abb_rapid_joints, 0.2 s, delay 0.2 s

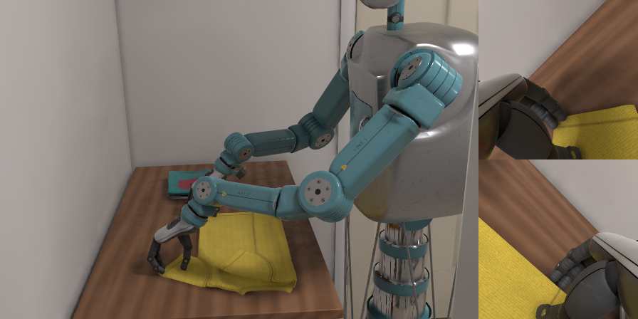R joints 27 24 -35 91 10 -64 36, 527 -195 19, 0 0 -100, 100 1 0, 32, tips 15 23 124, 21 71 125, 4 70 125. L joints 45 9 -47 63 9 -58 43, 601 109 18, 0 0 -100, -100 -1 0, 36, tips 15 -21 124, 21 -72 125, 4 -72 125. Torso joints 350. Base. Camera 458 1301 683, -2 -95 -32, -100 3 -3
T_ROB_R: MoveAbsJ [26.7,23.9,-35.5,90.5,10.5,-63.7,35.9], vmax, fine, tool0;
T_ROB_R: g_MoveTo 32.0;
T_ROB_R: Set_thumb [15.0,23.3,124.3];
T_ROB_R: Set_index [20.9,70.6,125.3];
T_ROB_R: Set_middle [4.4,70.1,125.2];
T_ROB_L: MoveAbsJ [44.8,9.5,-47.4,63.3,9.2,-58.4,42.9], vmax, fine, tool0;
T_ROB_L: g_MoveTo 36.0;
T_ROB_L: Set_thumb [15.2,-21.4,124.2];
T_ROB_L: Set_index [21.4,-72.4,125.2];
T_ROB_L: Set_middle [4.2,-72.4,125.0];
Set_torso [349.9];
Set_base [0.0,0.0,0.0];

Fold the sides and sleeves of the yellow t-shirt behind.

T_ROB_R: MoveAbsJ [26.5,23.6,-35.6,89.0,10.2,-62.2,35.8], vmax, fine, tool0;
T_ROB_R: g_MoveTo 31.9;
T_ROB_R: Set_thumb [15.0,23.8,124.0];
T_ROB_R: Set_index [20.8,70.7,125.2];
T_ROB_R: Set_middle [4.4,69.9,125.3];
T_ROB_L: MoveAbsJ [44.4,9.3,-47.3,61.9,9.1,-56.7,42.9], vmax, fine, tool0;
T_ROB_L: Set_thumb [15.4,-20.8,124.2];
T_ROB_L: Set_middle [4.2,-72.3,125.9];
Set_base [0.0,-0.2,0.0];
